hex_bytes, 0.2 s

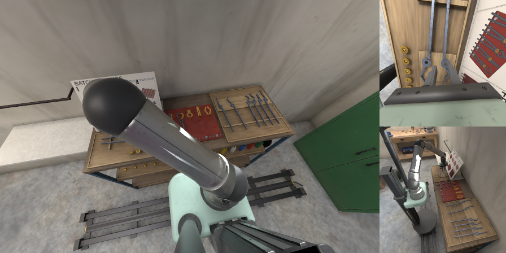R -319 607 369, 1 100 0, -38 1 92, 28. Base. Camera 684, 0 85 53, 100 0 0

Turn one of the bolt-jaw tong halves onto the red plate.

8F683481D7F5812932BEA800800800
